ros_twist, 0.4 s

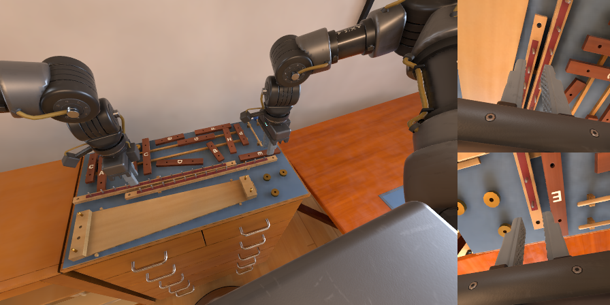R 471 -315 1040, 0 1 -100, 100 -9 0, 23. L 508 98 1055, 0 -1 -100, 100 -9 0, 20. Base. Camera 121 -30 1521, 60 -25 -76, -39 -92 0

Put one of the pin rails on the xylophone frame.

right_twist: {linear: {x: 0.000, y: -0.001, z: -0.007}, angular: {x: -0.01, y: -0.01, z: 0.00}}
right_gripper: {position: 0.023}
left_twist: {linear: {x: -0.001, y: -0.001, z: -0.006}, angular: {x: 0.00, y: 0.00, z: 0.00}}
left_gripper: {position: 0.020}
cmd_vel: {linear: {x: 0.000, y: 0.000}, angular: {z: 0.000}}
